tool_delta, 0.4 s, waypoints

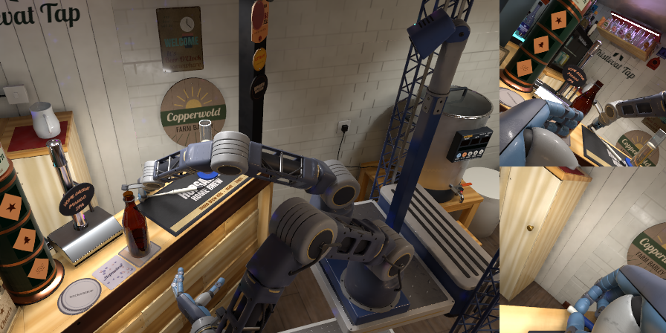R -374 945 1054, -25 97 -7, -29 0 96, 0, tips 15 30 90, 16 44 92, 5 38 53, -9 34 48. L -102 769 583, 24 0 97, 97 0 -24, 81, tips 13 11 103, 18 -89 104, 3 -90 105, -11 -90 102. Camera 949, 1 60 80, 100 -2 0

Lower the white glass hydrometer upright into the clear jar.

Rt501504499i501496498m500500500r500500500 Lt500500500i500500500m500500500r500500500
